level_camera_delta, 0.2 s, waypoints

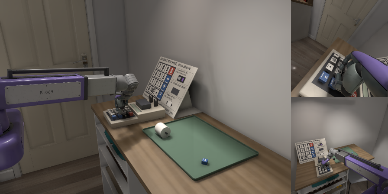R -165 509 1155, -12 99 -4, -37 -1 93, 0, tips 18 32 105, 19 61 105, 7 33 70, -8 29 64, -17 31 57. Base. Camera 558, -1 34 94, 100 4 0

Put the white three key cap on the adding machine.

R500503500t500503498i501494497m500500500r500500499l500500500 B500500500
